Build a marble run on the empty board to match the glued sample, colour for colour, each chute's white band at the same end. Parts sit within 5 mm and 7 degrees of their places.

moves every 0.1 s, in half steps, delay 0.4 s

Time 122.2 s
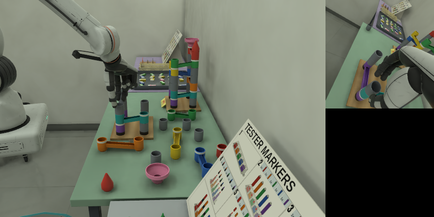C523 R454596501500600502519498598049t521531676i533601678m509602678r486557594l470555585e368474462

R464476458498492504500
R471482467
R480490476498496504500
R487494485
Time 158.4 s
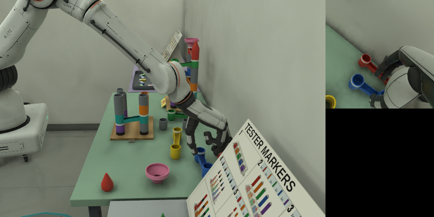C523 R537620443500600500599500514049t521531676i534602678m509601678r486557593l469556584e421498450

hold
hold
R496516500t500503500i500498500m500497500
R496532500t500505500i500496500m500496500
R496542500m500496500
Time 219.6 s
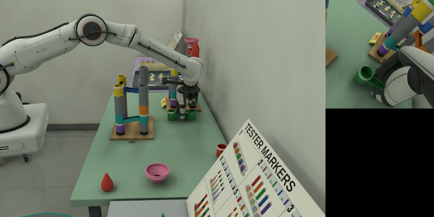C523 R524634545500600500496500600017t522548677i534586678m509586678r486558585l470558577e439529486

Ri498493497r500502498
hold
R498490500500502500500
R498472500
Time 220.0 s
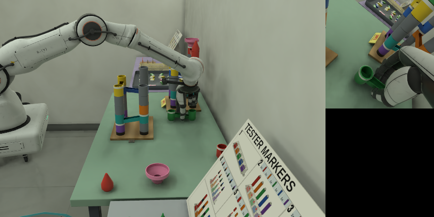C523 R524634545500600500496500600017t522548677i534586678m509586678r486559581l469559573e439529486

R494446495500514500500
R487426491500534500500
R481416486500548498500
R476412482500556498500
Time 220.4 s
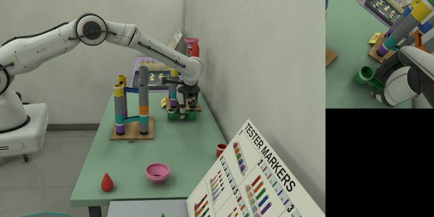C523 R524633545500600500497500600017t522548677i533586678m509586678r486560580l469559572e439528486

R474416479500558500500
R474420479500560500500
R474432481498556500500
R477442484498548500500
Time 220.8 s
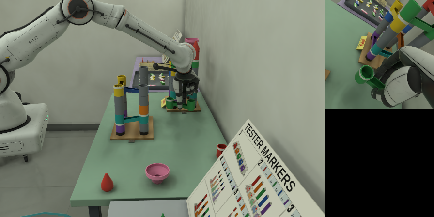C523 R521615543501600500531500595017t522548677i533586678m509586678r486560580l469559572e426506482

R479450484498542500500
R481456486498540502500
R481460486496538500500
R483462486496536500500
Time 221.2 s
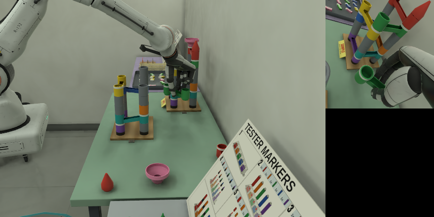C523 R515600539501600501567499574017t522548677i533586678m509586678r486560580l469559572e409490479

R483460488498536500500
R483462486496536500500
R481464484496536500500
R481462484496538502500
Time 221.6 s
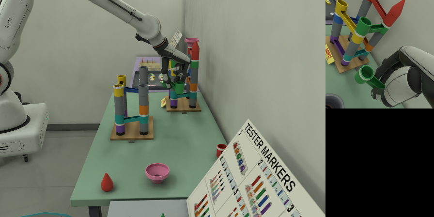C523 R512592536501600501585499553017t522548677i533586678m509586678r486560580l469559572e401485478

R478458482496542502500
R474454477496548500500
R468450473496556500500
R467448471496560500500
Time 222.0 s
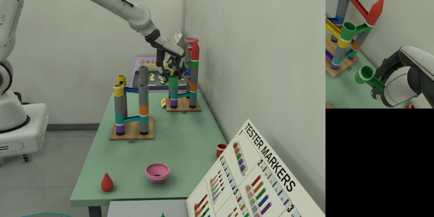C523 R508584533501600501596499527017t522548677i533586678m509586678r486560580l469559572e392481477

R465448469496562500500
R461450466496562502500
R457454466496560502500
R453460463496560504500
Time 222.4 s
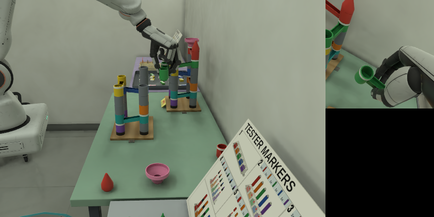C523 R501573528501600501599499483017t522548677i533586678m509586678r486560580l469559572e383478476

R448466459496562504500
R444474455498562504500
R442492452498562502500
R438508452496562504500
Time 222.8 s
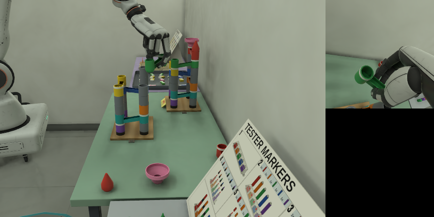C523 R491563520502600500580499440017t522548677i533586678m509586678r486560580l469559572e379477476

R440528454496558504500
R446542457498554504500
R459548466498546504500
R474548477498538504500
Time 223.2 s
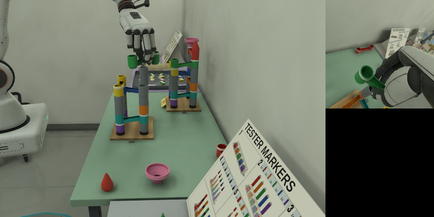C523 R480561512503600500549499413017t522548677i533586678m509586678r486560580l469559572e378476475

R487540489498524504500
R494530495498514504500
R498514498
R500504498
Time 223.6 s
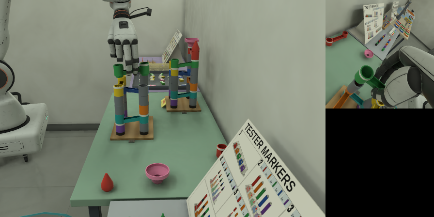C523 R470570504502600499514499401017t522548677i533586678m509586678r486560580l469559572e379477476

hold
hold
R498504498502500502500
R500510498504500504500
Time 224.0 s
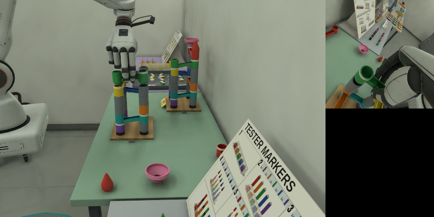C523 R469575503500600498504498400017t522548677i533586678m509586678r486560580l469559572e383478479

R500510498
R498508498
R498508498
R498510498
R498508498
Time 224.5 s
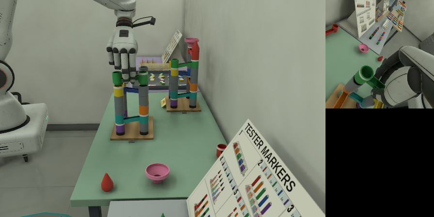C523 R469576503499600499504499400017t522548677i533586678m509586678r486560580l469559572e384479479

R496508498t500515495r499501499
R498506498
R498504498
hold
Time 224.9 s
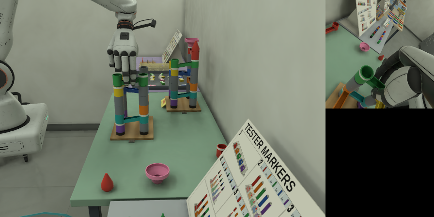C523 R469579503498600499504500400017t522548677i533586678m509586678r486560580l469559572e385479480

hold
Rt500512497i500495499m499494498
Rt500504499i500498499m500498499
R498500498t500499500i500501500m500501500
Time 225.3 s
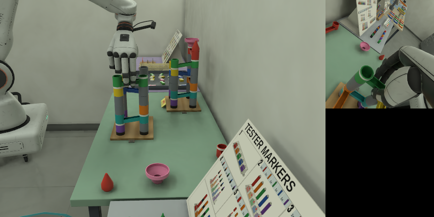C523 R469580503499600499504500400017t521548676i533586678m509586678r485561579l469559572e385479480

Rt500499500m500501500
Rt500498500i500502500m500502500
Rt500498500i500503500m500502500
Rt500495500i500505500m500505500r500499502l500499502
Rr501496504
Ri500502500r500498509l501497507
Rr500499506l501499504
Rr500500504l501498507
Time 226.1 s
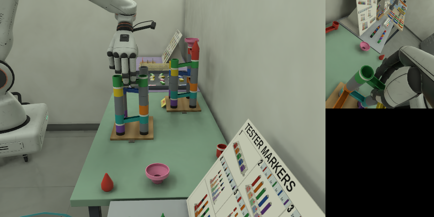C523 R469580503498600500504500400024t521544677i533589678m509589678r485560579l469559572e385479480

Rr500500503l501499506
R498496498t500497500i500503500m500502500
R498480498t500492500i500508500m500508500r500500503
R500462496500498500500t500492500i500508500m500508500r500500503l501500501
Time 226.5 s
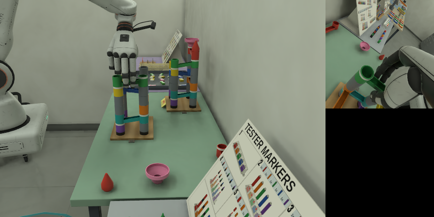C523 R469580503498600500504500400030t521541677i533592678m509593678r486558587l469557578e385479480

R506448482500486500500r500500503
R513442465500474500500
R526450440502464500500
R536464419502454500500
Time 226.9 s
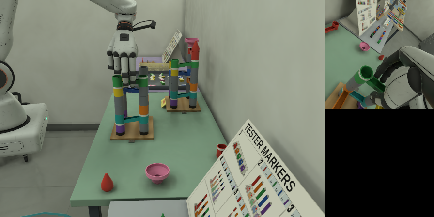C523 R469577503498600500505500400041t521535677i533598678m509598678r486557591l470556584e384478479

R541478409500448498500
R543486408500444496500
R551496412500440496500
R556504417500440496500
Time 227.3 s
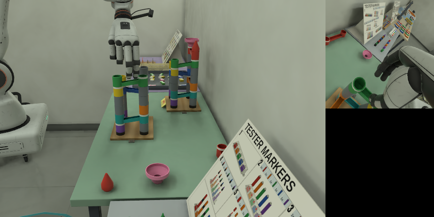C523 R473567493498600500527501404047t521532677i533601678m509601678r486557593l470556584e374475470

R562514423500438496500
R565522430500440496500
R564524440501446494500
R561524452501452492500
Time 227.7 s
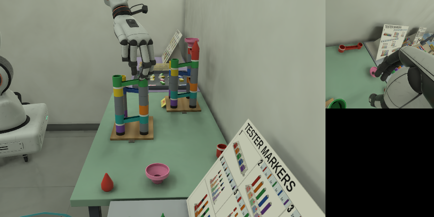C523 R484565474497600500566502425048t521532677i533601678m509601678r486557593l470556584e365474463

R558526457501458494500
R556530461501462494500
R555530467503466494500
R559534467503468494500
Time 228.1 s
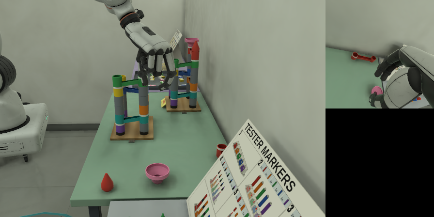C523 R497570460497600500592503460048t521532677i533601678m509601678r486557593l470556584e370474462

R571544467502468496500
R581556470502474496500
R583562476
R582564482500498496500
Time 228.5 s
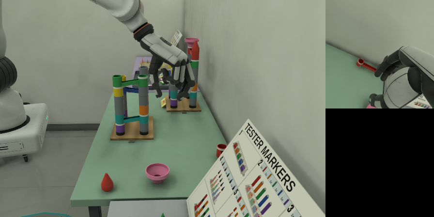C523 R510576453498600500599502489048t521532677i533601678m509601678r486557593l470556584e383476459

R581566490
R581570496
R578572499
R574574501
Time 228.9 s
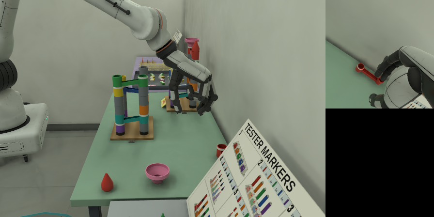C523 R525586446498600500600502504048t521532677i533601678m509601678r486557593l470556584e399482456

R564570502
R552566503
R538560504
R530548505m500509501
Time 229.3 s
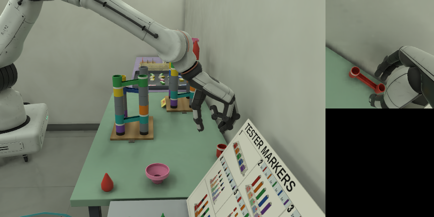C523 R545603444498600500600502504048t521532677i533601678m509601678r486557593l470556584e422499452

R524542504m500516502
R520532504m500520503
Rm500523503
Rm500526503
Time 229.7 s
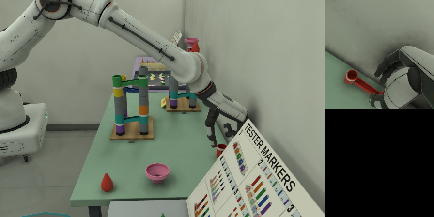C523 R554616444502600500600498503040t521532677i533601678m509586676r486557593l470556584e429507452

R520514506m500529503
Rm500531503
R526512504m500531502
R532514505500494518500m500529501
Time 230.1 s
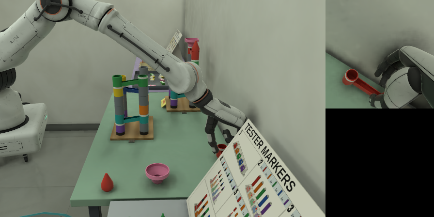C523 R554619444507600499600493502040t521532677i533601678m509586675r486557593l470556584e429507452

R540522506500494520500m501527501
R544532504500494520500
R546538500
R546552498m502525500
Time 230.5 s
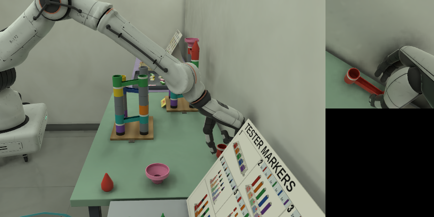C523 R553620444506600500600494501046t521532677i533601678m508597677r486557593l470556584e429506452

R506504501500500500500t501501500i500499500
R504504500
Rt500501500m501510499
Rm500504500
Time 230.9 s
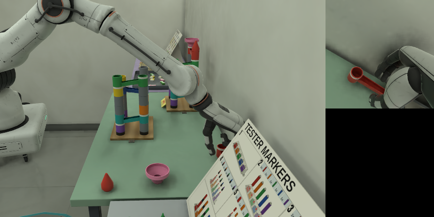C523 R553622445503600502600497500045t521532677i533601678m508596678r486557593l470556584e431509452

Rm499506500
hold
R510498505501496508500t500504500i500496500m499498500
R502500504502496504500m500495500
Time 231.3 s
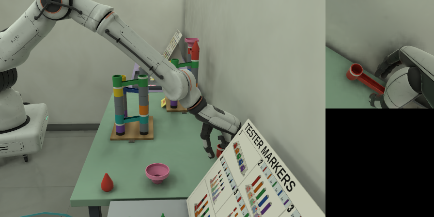C523 R552624444508600499600492500050t521533677i533600678m510608678r486557593l470556584e429506452

R500502504502494500500t500504500i500496500m500495500
R498506504502494496500t500504500i500496500m500495500
R498506502501496492500t500502499i501500500m500499499
R498504502501498490500t500507499i500498500m500497499r500500498l500500498
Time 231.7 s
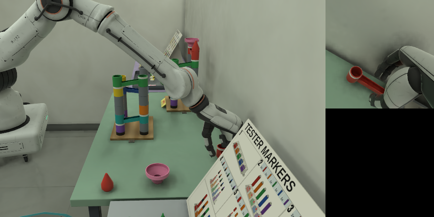C523 R552623445507600501600493499045t521534677i533599678m509602678r486557593l470556584e429506452

R500504504501498492500t501512497i499495499m500494498r500500496l501500496
R502504502501498492500t500499501i500499501m500499501r500500501l500500501
R502504498501498490500t500498500i500500501m500501500r500500502l500500502
R506504497499498490500t499493501m500502501r500500503
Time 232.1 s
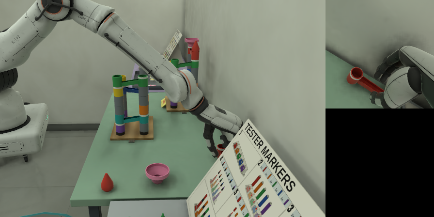C523 R553624445513599502599487502034t521539676i534595678m509595677r486557593l470556584e428506451

R510502499499498490500t500497501
R508502501t500498501m500501501
hold
Rm500506502
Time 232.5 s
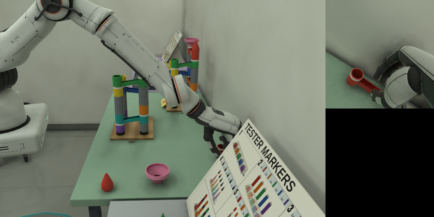C523 R554625445518598503598482503029t522543676i534593678m509593677r486557593l470555584e429506451

Rm500508502
R496502504502500502500m500509502
R489504505502500498500m500510501
R484504504503500494500m500510501
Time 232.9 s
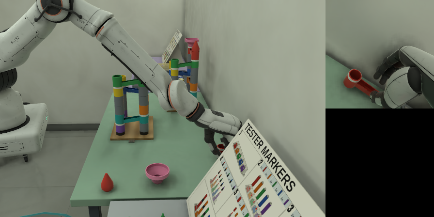C523 R556625445523597502597477504029t521540677i533593678m509588677r486557594l470556584e429507451

R482500500501500492500m500507501
R480500498499500490500m500501500
R484502498499500492500m500496500
Rm500495499
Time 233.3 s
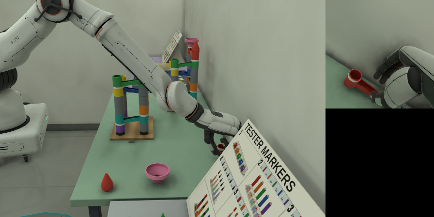C523 R556626445526597503597474504033t521540677i533593678m509595678r486557594l470556584e429506450

hold
hold
Rm500499500
hold
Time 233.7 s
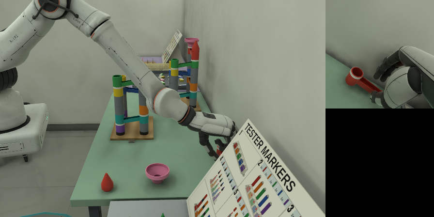C523 R553626445532595503595468504033t521540677i533593678m509596679r486557594l470556584e427505450

hold
hold
R506506499498502500500
R512516497
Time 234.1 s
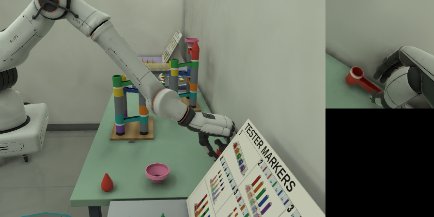C523 R553626445532595503595468504032t521540677i533593678m509593678r486557594l470556584e427505450

R510524499498502500500
R504522498
R500518500500500500500
R500516500500500502500
R498512500500500504500
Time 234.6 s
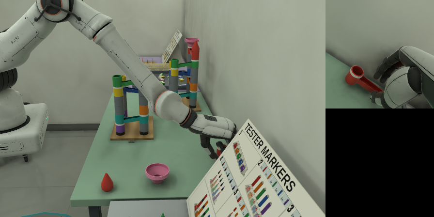C523 R555629445531595502595469504032t521540677i533593678m509593678r486557594l470556584e429507450

R496508500500500504500
R494504499500500504500
R494504501499500506500
R492504501499500508500
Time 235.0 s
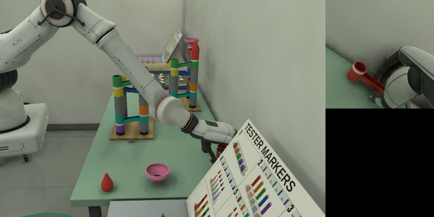C523 R555634444530595501595470504031t521540677i533593678m509593678r486557594l470556584e432510450

R490504501499500510500t500496501
R490502501499500510500t500494501
R490502501499500508500
R488502501499500508500t500493501
